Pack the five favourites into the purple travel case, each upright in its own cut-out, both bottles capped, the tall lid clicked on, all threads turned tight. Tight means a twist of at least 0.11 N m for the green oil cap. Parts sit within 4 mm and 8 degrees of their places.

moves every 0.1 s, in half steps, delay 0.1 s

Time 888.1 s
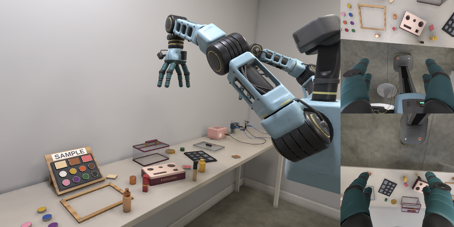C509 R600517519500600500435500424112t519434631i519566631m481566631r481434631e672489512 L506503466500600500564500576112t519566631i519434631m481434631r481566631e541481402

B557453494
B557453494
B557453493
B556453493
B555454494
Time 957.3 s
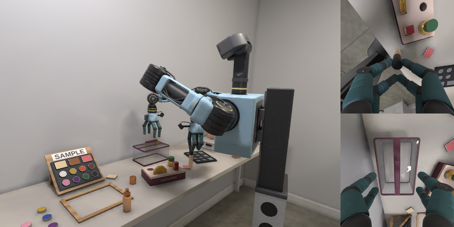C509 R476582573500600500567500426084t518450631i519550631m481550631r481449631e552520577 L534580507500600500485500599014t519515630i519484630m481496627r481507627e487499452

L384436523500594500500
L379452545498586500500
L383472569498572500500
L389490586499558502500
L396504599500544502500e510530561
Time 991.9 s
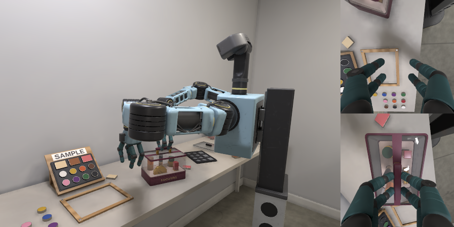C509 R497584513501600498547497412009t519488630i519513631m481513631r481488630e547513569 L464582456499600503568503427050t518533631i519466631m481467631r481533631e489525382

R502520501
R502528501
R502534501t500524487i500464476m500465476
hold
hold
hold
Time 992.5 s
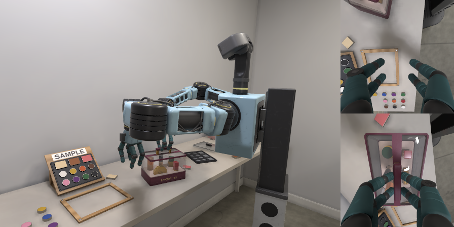C509 R497585513500600498547498412009t519488630i519513630m481513630r481488630e547513569 L465581456498600503568503427050t518533631i519466631m481467631r481533631e489525382

hold
R502518500
R502506500
R502494500
R502484500
R502482500
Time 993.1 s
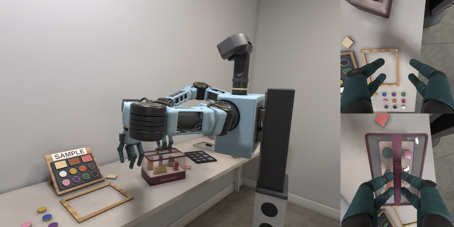C509 R497584513502600498547497412009t519488630i519513631m481513630r481488630e547513569 L464582456499600503568503427050t518533631i519466631m481467631r481533631e489525382

hold
hold
hold
hold
hold
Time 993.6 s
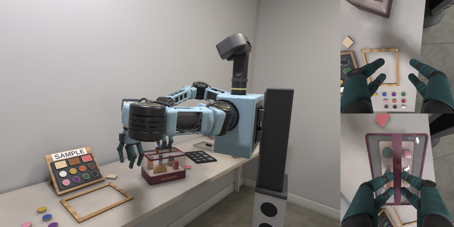C509 R496583513501600498547497412009t519488630i519513631m481513630r481488630e547512569 L464582456499600503568503427050t518533631i519466631m481467631r481533631e489525382

hold
hold
hold
R504500501
R504506501
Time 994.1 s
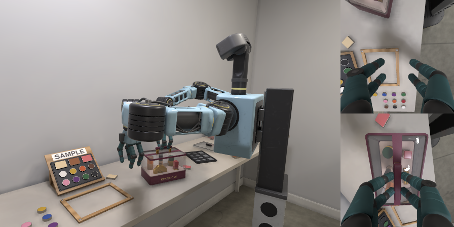C509 R496583513501600498547497412009t519488630i519513631m481513630r481488630e547512569 L464582456499600503568503427050t518533631i519466631m481467631r481533631e489525382

R504508501
hold
hold
hold
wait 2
Rt500513495i500480491m500480491r500519491
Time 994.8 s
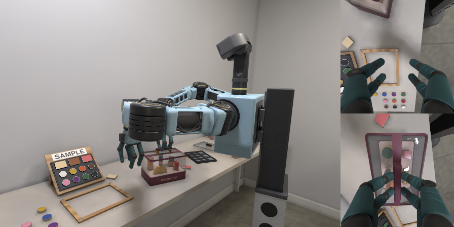C509 R497584513501600498547497412009t519488630i519514631m481513630r481488630e547513569 L464582456499600503568503427050t518533631i519466631m481467631r481533631e489525382

R502498501t500499500i500499500m500499500r500499500
R502496501t500498500i500502500m500502500r500498500
R502496501t500496500i500504500m500504500r500496500
R502496501t500491500i500509499m500509499r500491500
R502492501t500490500i500510499m500510499r500490500
R502478500t500493501i500507500m500507500
R502460500r500496501
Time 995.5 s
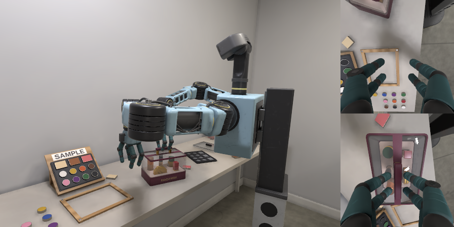C509 R496583513501600498547497412027t519479630i519522631m481522630r481479630e547513569 L464582456499600503568503427050t518533631i519466631m481467631r481533631e489525382

R502438500
R504426501t500499500
R504426501
R504436501
R504458501
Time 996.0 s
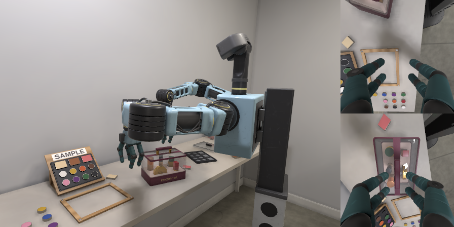C509 R496572513501600498547497412034t519475631i519525631m481525631r481475631e549508569 L464582456499600503568503427050t518533631i519466631m481467631r481533631e489525382

hold
R502492501
hold
hold
hold
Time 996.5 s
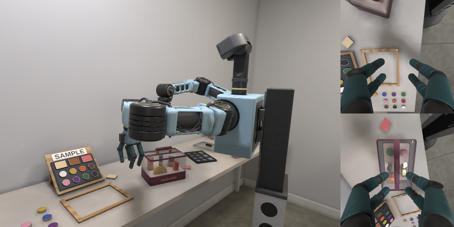C509 R496567513501600498547497412034t519475631i519525631m481525631r481475631e549506569 L464582456499600503568503427050t518533631i519466631m481467631r481533631e489525382

hold
hold
hold
hold
hold
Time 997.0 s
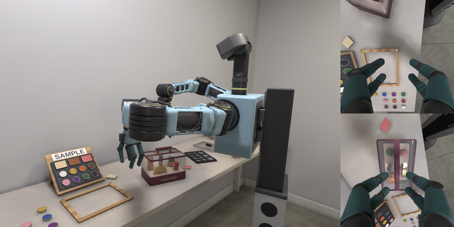C509 R497567513501600498547497412034t519475631i519525631m481525631r481475631e549506569 L464582456499600503568503427050t518533631i519466631m481467631r481533631e489525382

hold
hold
hold
hold
hold
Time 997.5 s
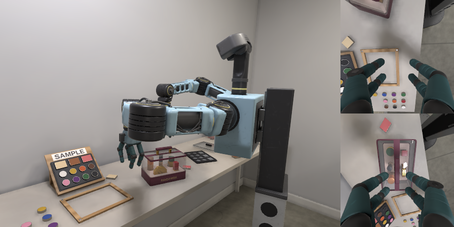C509 R496567513501600498547497412034t519475631i519525631m481525631r481475631e549506569 L464582456499600503568503427050t518533631i519466631m481467631r481533631e489525382

done
